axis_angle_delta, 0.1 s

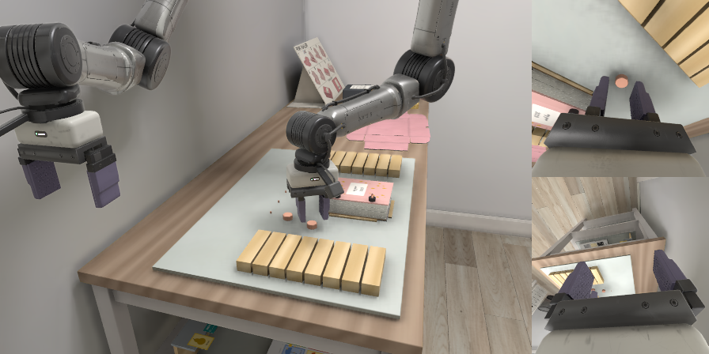R 580 -222 1006, 0 0 -100, 0 -100 0, 94. L 229 14 816, 0 1 -100, 46 -89 -1, 35. Base. Camera 949 199 1224, -85 -34 -40, -34 94 -6

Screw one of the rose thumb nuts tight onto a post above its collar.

right position: 0.0 0.0 0.0
left position: 0.1 -0.1 -0.6; rotation: -0.02 -0.24 0.97 2.1
base: 0.0 0.0 0.0
